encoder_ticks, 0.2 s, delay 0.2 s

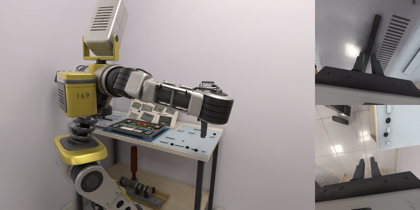R joints 64 68 -65 115 82 -95 -73, 388 -300 132, 0 0 -100, 88 47 0, 18. L joints 106 106 -125 97 -97 71 -72, 257 561 32, 0 -1 -100, 91 41 0, 23. Torso joints 366. Base. Camera -273 -786 427, 61 76 -20, 78 -62 3
2782,2818,1307,3360,2979,970,1219,18,3253,3254,622,3154,947,2853,1224,23,366,0,0,2048

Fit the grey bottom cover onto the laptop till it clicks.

2782,2818,1307,3360,2979,969,1219,18,3251,3252,620,3152,948,2849,1224,7,366,0,0,2048
